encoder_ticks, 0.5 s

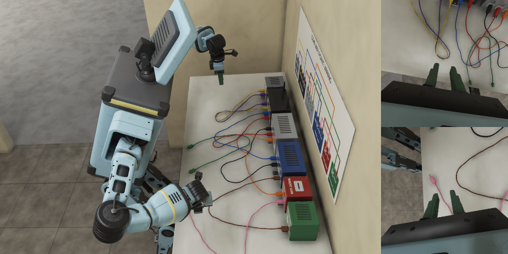R joints 88 96 -87 137 100 -61 -66, 267 -322 891, -7 42 -90, 99 15 -1, 28. L joints 121 79 -86 130 95 -95 52, 376 350 1023, 8 0 -100, 0 -100 0, 28. Torso joints 437. Base. Camera 392 -1185 2042, -10 75 -65, 99 5 -9
3046,3145,1061,3605,3182,1355,1303,28,3419,2943,1070,3528,3126,972,2636,28,437,0,0,2048

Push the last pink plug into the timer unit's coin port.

3056,3172,971,3602,3202,1314,1044,28,3419,2943,1070,3528,3126,971,2636,28,437,0,0,2048
